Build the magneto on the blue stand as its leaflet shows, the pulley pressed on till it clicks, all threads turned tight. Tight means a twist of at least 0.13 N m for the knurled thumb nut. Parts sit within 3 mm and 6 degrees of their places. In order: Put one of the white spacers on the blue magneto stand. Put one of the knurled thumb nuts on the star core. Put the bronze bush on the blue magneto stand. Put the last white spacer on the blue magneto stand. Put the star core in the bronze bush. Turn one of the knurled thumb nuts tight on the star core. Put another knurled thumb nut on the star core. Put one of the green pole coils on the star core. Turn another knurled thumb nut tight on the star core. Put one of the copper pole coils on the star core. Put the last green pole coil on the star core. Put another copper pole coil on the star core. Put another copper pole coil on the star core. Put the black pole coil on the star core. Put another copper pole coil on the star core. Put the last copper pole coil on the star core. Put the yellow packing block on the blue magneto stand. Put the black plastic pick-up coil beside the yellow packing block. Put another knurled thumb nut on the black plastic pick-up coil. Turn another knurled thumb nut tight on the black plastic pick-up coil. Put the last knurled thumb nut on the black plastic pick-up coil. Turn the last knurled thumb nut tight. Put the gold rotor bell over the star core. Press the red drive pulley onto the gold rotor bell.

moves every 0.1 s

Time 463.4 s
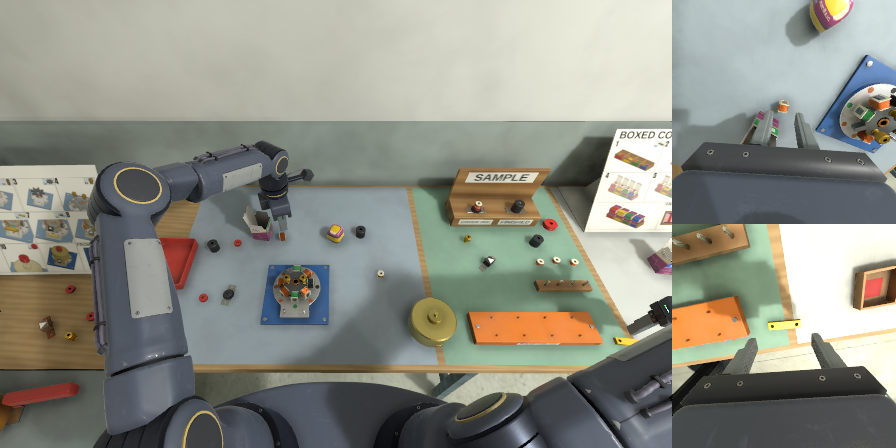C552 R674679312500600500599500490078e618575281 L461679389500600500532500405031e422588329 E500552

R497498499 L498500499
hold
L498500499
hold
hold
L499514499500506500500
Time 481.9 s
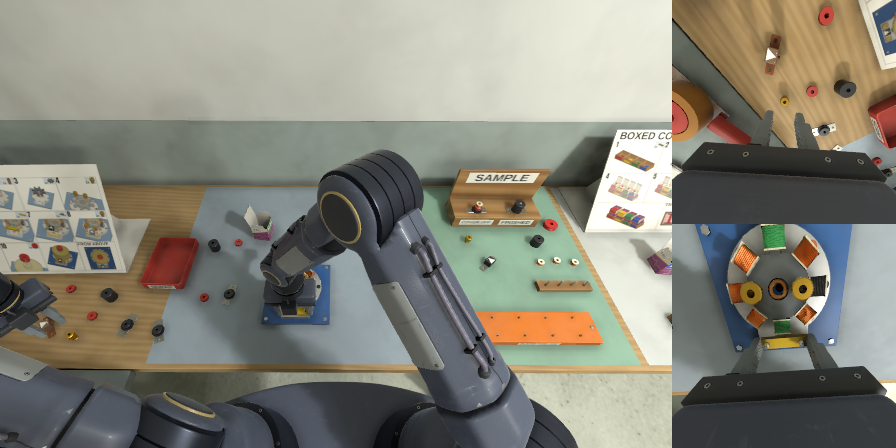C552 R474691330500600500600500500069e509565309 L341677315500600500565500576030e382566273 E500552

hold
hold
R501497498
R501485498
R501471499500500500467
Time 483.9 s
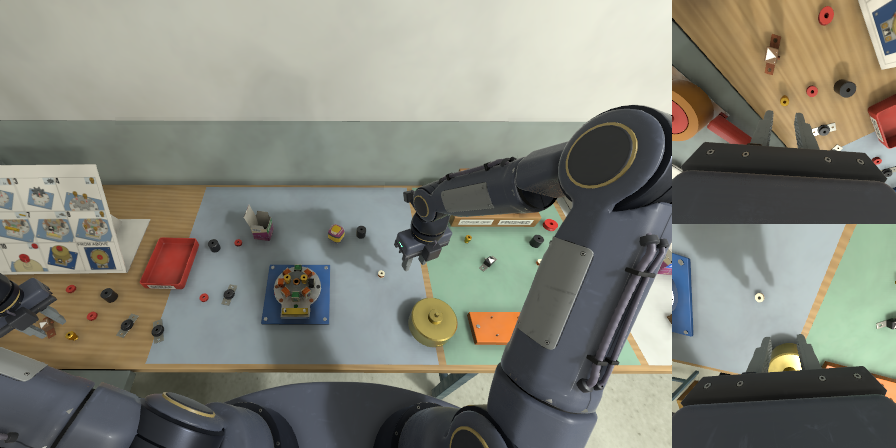C552 R546669350500600500593500538036e570550305 L341677315500600500565500576030e381566273 E500552

R565500517500491500500
R563500517501491500500
R564500518501491499500
R565500518500492499500
R564500518500491500500
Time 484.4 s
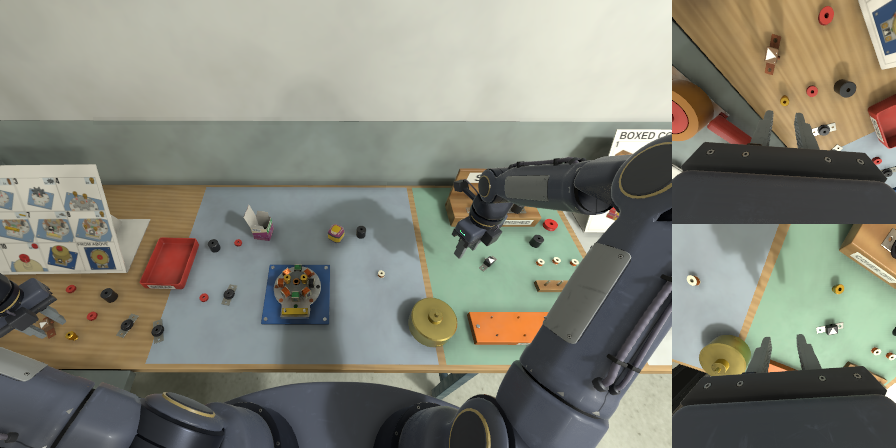C552 R579669360500600500585500552036e586557304 L341677315500600500565500576030e381566273 E500552

R564502518500491500500
R560505516501491500500
R539515510501494500500
R518524504
R504521501500499499500
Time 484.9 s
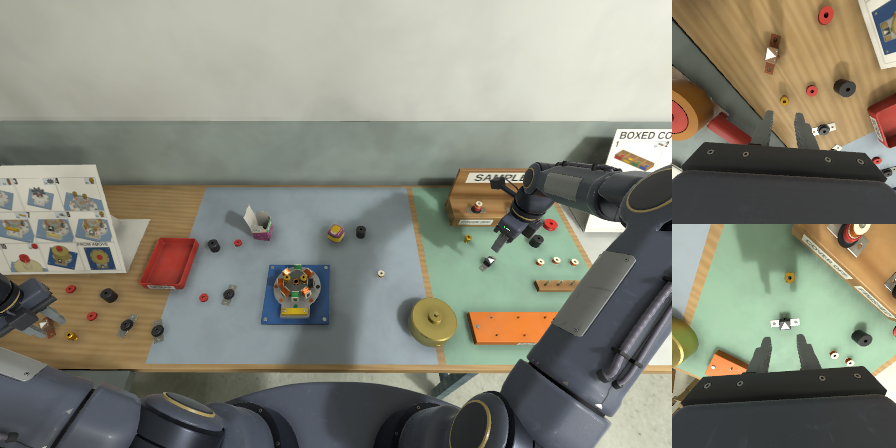C552 R606675368499600500578501563036e596569307 L341677315500600500565500576030e381566273 E500552

R501512500500499499500
R500504500
hold
hold
hold
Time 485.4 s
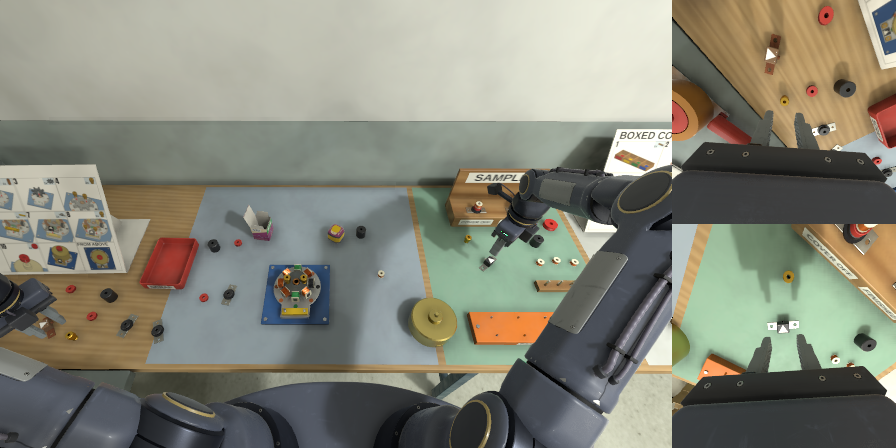C552 R606679368500600500577500564036e597570308 L341677315500600500565500576030e381566273 E500552

R500513499
R500527498
R500531497
R501525498
R500520499
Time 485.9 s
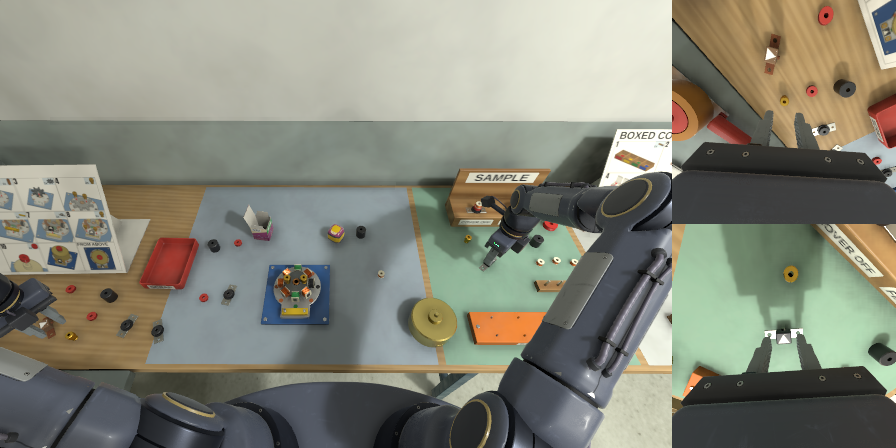C552 R606691368500600500577500564036e598577311 L341677315500600500565500576030e381566273 E500552

R500516499
R500509499
hold
hold
R500499499500499500478
hold
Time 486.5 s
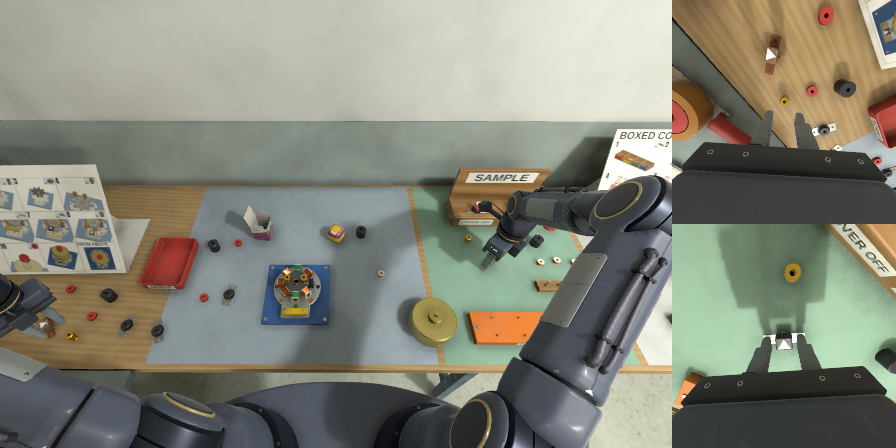C552 R606694368500600500577500564036e598580313 L341677315500600500565500576030e381566273 E500552

hold
hold
hold
hold
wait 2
R501485499
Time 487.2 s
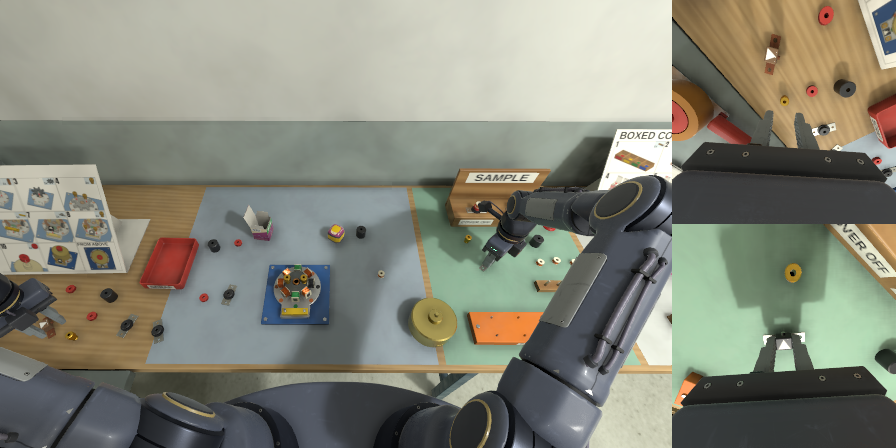C552 R606694368500600500577500564023e598580313 L341677315500600500565500576030e381566273 E500552

R500470499500501500500
R496458498501502500500
R488456494500504500500
R471469486500513500500
R453485479500522501500
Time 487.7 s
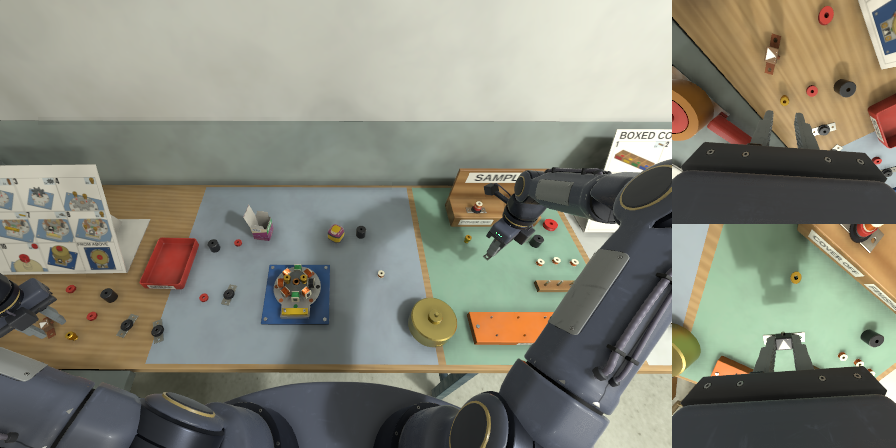C552 R600676365500600501582499557023e593565307 L341677315500600500565500576030e381566273 E500552

R444496475500526501500
R442497474499526500500e472478498
R443497473499526500500e470481499
R447498475500524501500
R458498480500519501500
